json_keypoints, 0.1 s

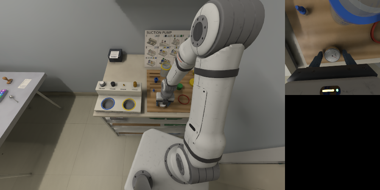R 376 162 31, -1 0 -100, 30 -95 0, 66. Base. Head 20 57. Camera -11 174 717, 50 19 -84, 35 -94 0
{"arm": {"points": [376.6, 162.8, 150.7, 362.4, 203.4, 30.6, 388.7, 121.0, 30.8]}, "base": [0.0, 0.0, 0.000], "head": [0.352, 1.002]}

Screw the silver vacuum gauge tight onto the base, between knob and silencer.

{"arm": {"points": [376.2, 162.6, 151.5, 368.4, 184.2, 31.5, 382.5, 140.0, 31.5]}}
